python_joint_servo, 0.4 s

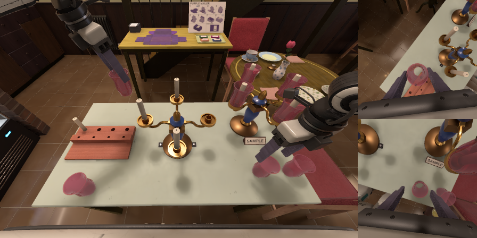R joints 98 78 -100 131 -90 87 42, 331 -312 148, 0 0 -100, 19 -98 0, 88. L joints 107 41 -92 78 -78 87 -6, 577 217 296, 19 -18 -97, -70 -71 0, 68. Torso joints 347. Base. Head 0 50. Camera 147 0 552, 64 0 -77, 0 -100 0
right.servo_j([1.711, 1.359, -1.741, 2.288, -1.572, 1.524, 0.734])
right.gripper.move(0.088)
left.servo_j([1.863, 0.716, -1.603, 1.368, -1.358, 1.511, -0.112])
left.gripper.move(0.068)
torso.move(0.347)
base.move(0.000, 0.000, 0.000)
head.move(0.000, 0.872)

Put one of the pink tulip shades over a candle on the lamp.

right.servo_j([1.664, 1.422, -1.772, 2.302, -1.638, 1.481, 0.615])
left.servo_j([1.968, 0.502, -1.580, 1.257, -1.293, 1.585, 0.011])
left.gripper.move(0.064)
